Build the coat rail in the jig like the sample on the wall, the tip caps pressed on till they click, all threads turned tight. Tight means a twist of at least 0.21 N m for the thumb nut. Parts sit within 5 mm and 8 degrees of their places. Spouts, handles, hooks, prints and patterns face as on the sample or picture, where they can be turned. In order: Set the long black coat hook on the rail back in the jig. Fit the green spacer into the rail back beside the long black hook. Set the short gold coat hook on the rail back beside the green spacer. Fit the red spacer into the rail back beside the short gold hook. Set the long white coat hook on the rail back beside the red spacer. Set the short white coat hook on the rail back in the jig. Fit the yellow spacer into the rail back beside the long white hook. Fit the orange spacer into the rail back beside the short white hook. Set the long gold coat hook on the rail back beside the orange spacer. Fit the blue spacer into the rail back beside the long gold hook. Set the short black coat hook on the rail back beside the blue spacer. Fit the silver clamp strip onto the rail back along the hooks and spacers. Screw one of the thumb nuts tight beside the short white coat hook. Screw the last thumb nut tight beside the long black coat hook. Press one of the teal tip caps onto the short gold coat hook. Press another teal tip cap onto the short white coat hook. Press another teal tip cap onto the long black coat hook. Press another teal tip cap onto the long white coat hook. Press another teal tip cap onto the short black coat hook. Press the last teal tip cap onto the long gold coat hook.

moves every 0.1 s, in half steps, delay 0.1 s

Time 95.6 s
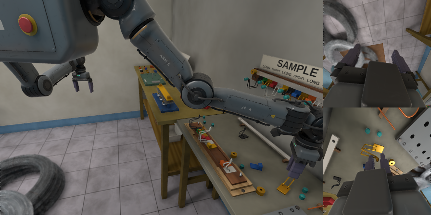C528 R618622358500600500457500410010e531551377 L371611523500600500599500485094e361569435

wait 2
R499498502
R499490502500498500500
R497478501501494498500
R487470507501482498500
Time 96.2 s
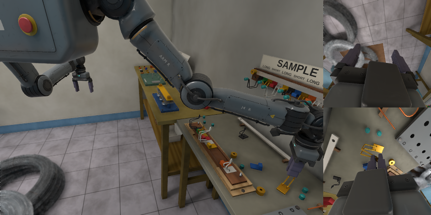C528 R618621358500600500458500409010e529552377 L371611523500600500599500485094e361569435

R472468516501466496500
R456474526502448494500
R446482531502434494500
R441488534500426492500
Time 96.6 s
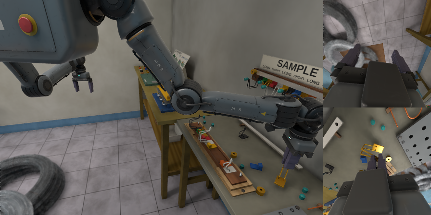C528 R610614362504600501488502401010e518561381 L371611523500600500599500485094e361569435

R441492534499422491500
R441496534497422491500
R443496535497424491500
R443494535494422492500
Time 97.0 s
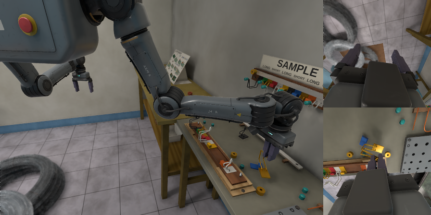C528 R597612370510599504546498411010e505568391 L371611523500600500599500485094e361569435

R446492533492422493500
R448490532491420495500
R449488530491420495500
R451486531491420495500
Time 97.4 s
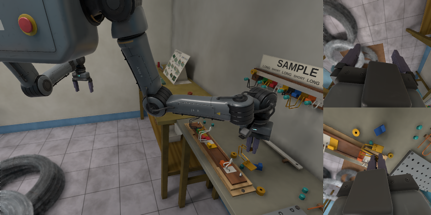C528 R585610377513599504588490454010e497570402 L371611523500600500599500485094e361569435

R453486529489418496500e489490563
R455486530488418498500e491488562
R458486529488418498500e480492550
R456494528488418498500e463498532
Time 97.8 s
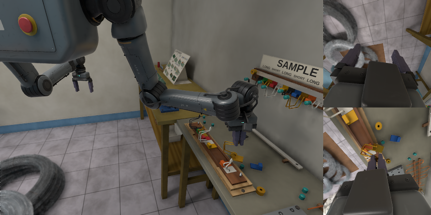C528 R574607384513599504598486515010e493568415 L371611523500600500599500485094e361569435

R459504525490422499500e459502519
R467520519492438500500e459508498
R479530514494456500500e462512482
R487530507496476499500e474512475
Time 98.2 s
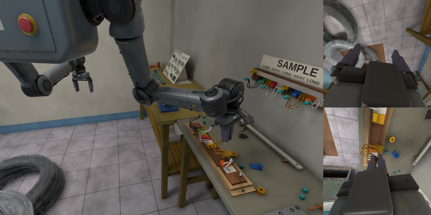C528 R566610389512599503577489563010e484569415 L371611523500600500599500485094e361569435

R495524503498490499500
R499512502
hold
hold
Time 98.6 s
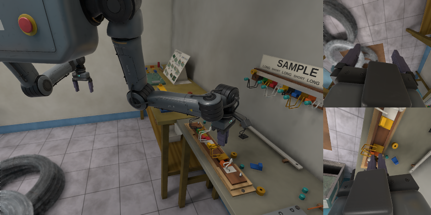C528 R565614389512599503571490569010e482570412 L371611523500600500599500485094e361569435

R500500500
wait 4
R500502500502500501500
R501506498503502499500
R501508498
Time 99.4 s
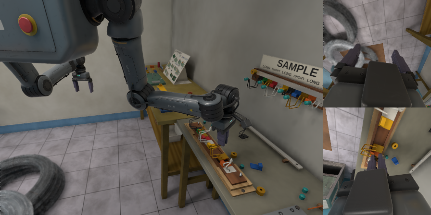C528 R565614390512599504572489569010e482570412 L371611523500600500599500485094e361569435

R498510499
R496508501
R496504499499500502500
R504502499499500510500
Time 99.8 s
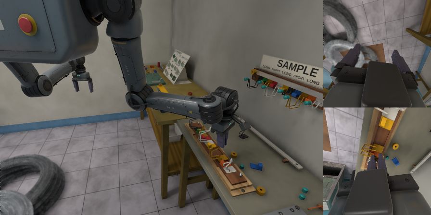C528 R565616389512599504572489568010e481571410 L371611523500600500599500485094e361569435

R512502502497500518500
R514502502495500515500
R511502499496500511500
hold
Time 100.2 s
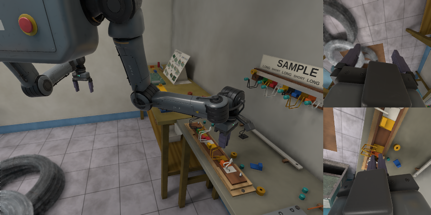C528 R567617390502600501573498568010e488570409 L371611523500600500599500485094e361569435

hold
hold
R500500500500500500517
hold
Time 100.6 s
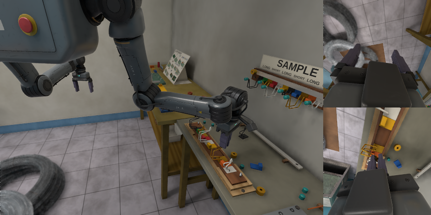C528 R567617389500600501573499569010e488570410 L371611523500600500599500485094e361569435

hold
hold
hold
hold
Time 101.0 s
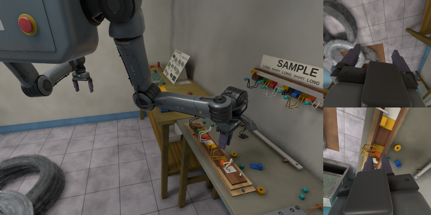C528 R567617389500600501573499569027e488570410 L371611523500600500599500485094e361569435

R500498500
R500488500
R503476499
R510472495503510499500
R518474489504524499500
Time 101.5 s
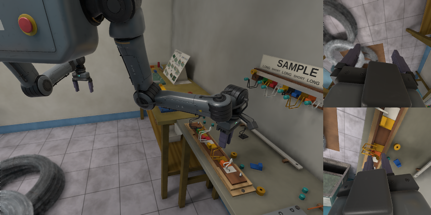C528 R568613389500600501574499568027e490569413 L371611523500600500599500485094e361569435

R534486479506544500500
R553498472508562500500
R568506469512570502500
R578510472514572502500
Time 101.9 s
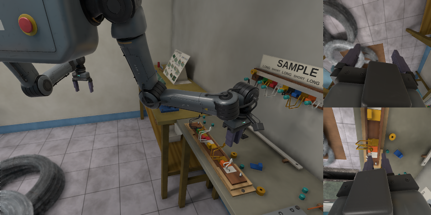C528 R577611384502600507593496535027e499568407 L371611523500600500599500485094e361569435

R589514477514568502500
R593520483514562502500
R589538490511554504500
R576556498510544503500
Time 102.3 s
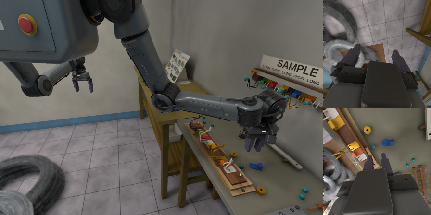C528 R596615380505599516599498486027e512565395 L371611523500600500599500485094e361569435

R553568506508530500500
R530572511504516499500
R514556510501506498500
R506536506501502498500
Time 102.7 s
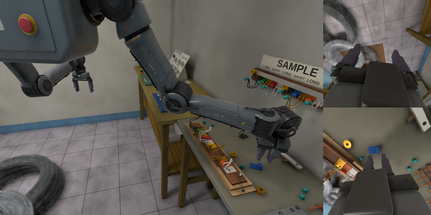C528 R606630381506598520594501466027e517562387 L371611523500600500599500485094e361569435

R501518504
hold
hold
hold
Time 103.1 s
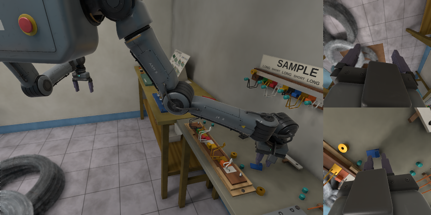C528 R607633382507598520594500466027e517562387 L371611523500600500599500485094e361569435

hold
hold
R500500500
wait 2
R501514503
R503528505
R502530507
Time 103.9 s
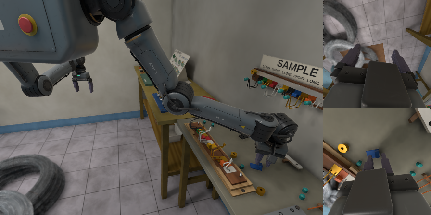C528 R607635382507598520594500466027e518561386 L371611523500600500599500485094e361569435

R503524505498500499474
R501514503
hold
hold
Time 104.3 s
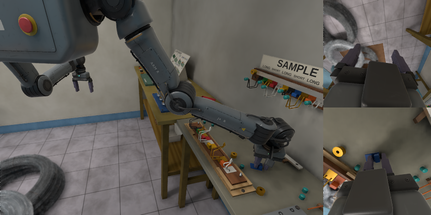C528 R607639383507598519594500466018e519561385 L371611523500600500599500485094e361569435

hold
hold
hold
R500494500
R497486501500502500500
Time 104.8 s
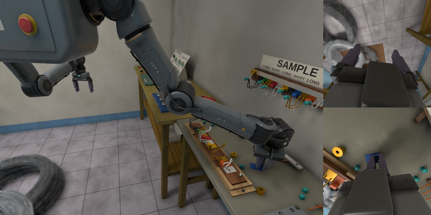C528 R607639383507598519594500466013e519561385 L371611523500600500599500485094e361569435

R491484508501514503500
R483486514501528504500
R470486522500546506500
R459484531501562509500
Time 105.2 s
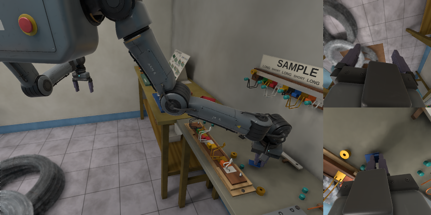C528 R604635385509598518585502447013e512565390 L371611523500600500599500485094e361569435

R451484537503572511500
R449482536503578511500
R449482536501580509500
R448482534501580509500
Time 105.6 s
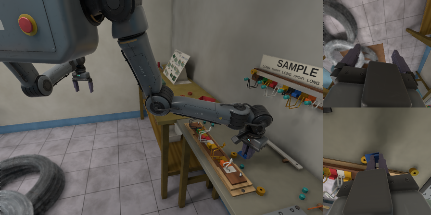C528 R593631394511598514541508409013e497570399 L371611523500600500599500485094e361569435

R446486531501582509500
R448488526502584507500
R450490518501586504500
R450494512497586503500
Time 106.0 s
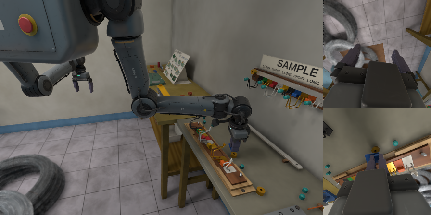C528 R581628399513599507477510403013e484573398 L371611523500600500599500485094e361569435

R451498504496586501500
R451502495494586498500
R455506490494582494500
R456508486494578492500
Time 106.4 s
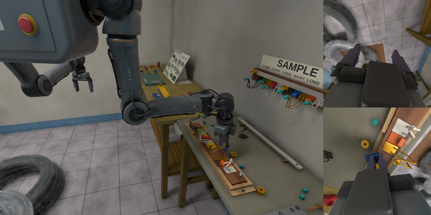C528 R570628399516599493423508436013e477573385 L371611523500600500599500485094e361569435

R462510486496568492500
R472510489496554492500
R481510492495536494500
R491510495497520497500
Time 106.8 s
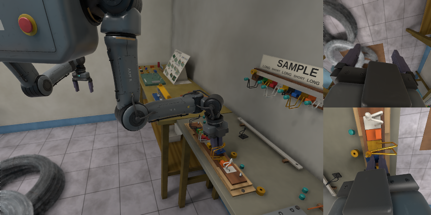C528 R563631397517597483405512472013e477572377 L371611523500600500599500485094e361569435

R496508499
R497502501500502500500
R500500500
hold
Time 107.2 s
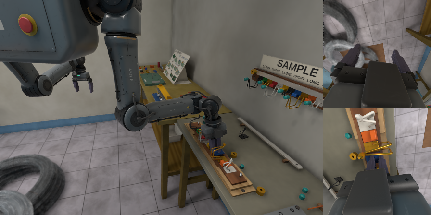C528 R563632397517597482404512476013e478572377 L371611523500600500599500485094e361569435

hold
hold
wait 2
R500502500503498499500
R500506500504496495500
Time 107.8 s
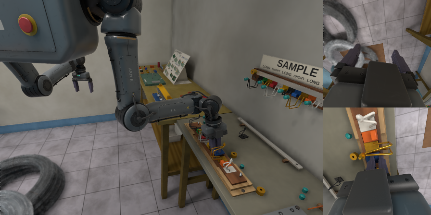C528 R563632396517597483404513475013e476573378 L371611523500600500599500485094e361569435

R500510500
R498510499
R499506497
R497504497499500502500
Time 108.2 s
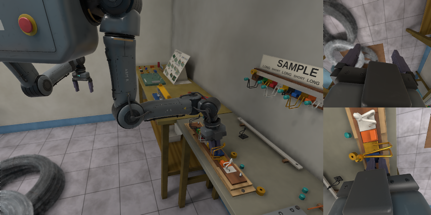C528 R563634396519597484404515475013e473573382 L371611523500600500599500485094e361569435

R498504499499500510500
R503504499497500518500
R503504497495500515500
R501502496496500511500
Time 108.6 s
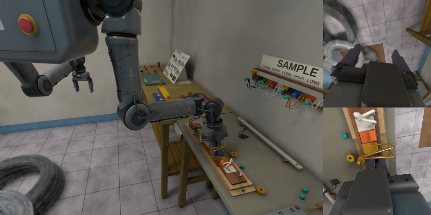C528 R563634396510598482403505474013e481572378 L371611523500600500599500485094e361569435

hold
hold
hold
R500502500500500500513
hold
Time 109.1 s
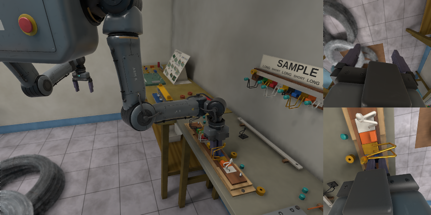C528 R563634396507598481403502474013e483572376 L371611523500600500599500485094e361569435

hold
R500500500
hold
hold
R502494501
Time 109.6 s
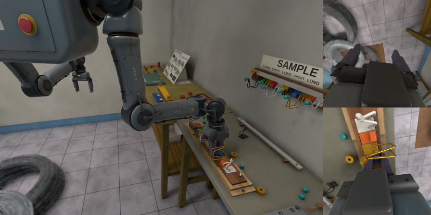C528 R563634396507598481403502474026e483572377 L371611523500600500599500485094e361569435

R499484504
R500478506500498500500
R504480508500496500500
R517484518500490500500
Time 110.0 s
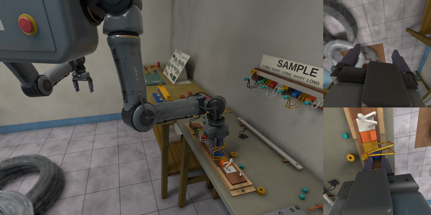C528 R563631397508598481404502473026e485571372 L371611523500600500599500485094e361569435

R534486532500480500500
R553486546501470498500
R568486557499462496500
R578486566497456495500
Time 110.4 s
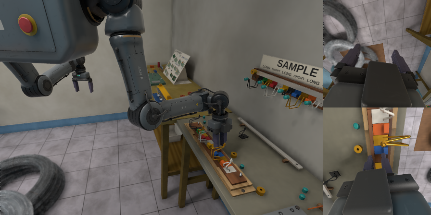C528 R572628405512598483410503457026e492571379 L371611523500600500599500485094e361569435

R581484569497454497500
R581484569497454497500
R581484569495454494500
R579486569494454494500
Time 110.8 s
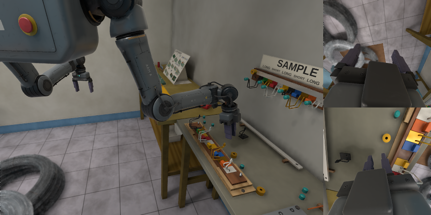C528 R590625420520597485430503428026e503568392 L371611523500600500599500485094e361569435

R577486568494456494500
R571490560494460494500
R558494549495466494500
R541500536497476497500
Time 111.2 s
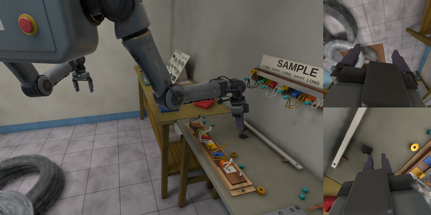C528 R606622434528595488457501410026e513563402 L371611523500600500599500485094e361569435

R527506521497486497500
R515504511499492497500
hold
hold
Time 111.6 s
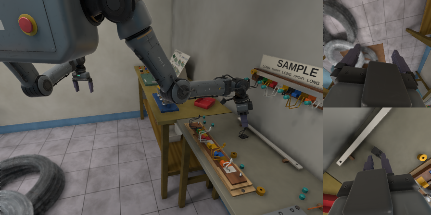C528 R612623438530595489466500406026e516561405 L371611523500600500599500485094e361569435

hold
hold
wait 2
R503510499
R505518497
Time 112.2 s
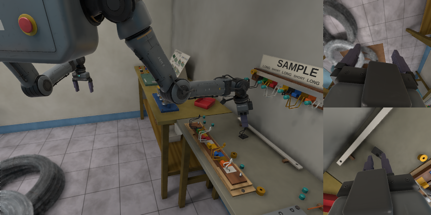C528 R612624438530595489466500406026e516561405 L371611523500600500599500485094e361569435

R508524496
R508524496
R507522498
R504516499500502500474
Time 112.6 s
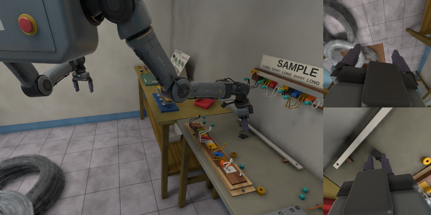C528 R613629437530595489466500406026e517560407 L371611523500600500599500485094e361569435

R503508499
hold
hold
hold
